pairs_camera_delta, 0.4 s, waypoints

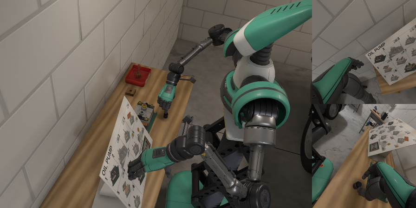R 60 28 1587, -10 74 67, -37 59 -72, 15, tips 15 26 125, 15 68 126, 6 43 74, -10 40 66, -22 39 60. L -16 215 943, -11 74 67, 99 14 0, 96, tips 15 12 123, 21 -106 124, 4 -106 125, -13 -107 122, -28 -104 102. Base. Camera 1132, 11 -74 -67

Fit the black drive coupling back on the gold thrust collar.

R: position x=-4 y=+15 z=+16 rotation rx=-0.1 ry=+0.9 rz=+0.8 grip=-1 thumb thumb_x=+0 thumb_y=+2 thumb_z=+0 index index_x=+0 index_y=-2 index_z=+0 middle middle_x=+0 middle_y=+0 middle_z=+0 little little_x=+0 little_y=+0 little_z=+0 | L: position x=+0 y=+0 z=+0 | base forward=+0 left=+0 turn_left=+0.0
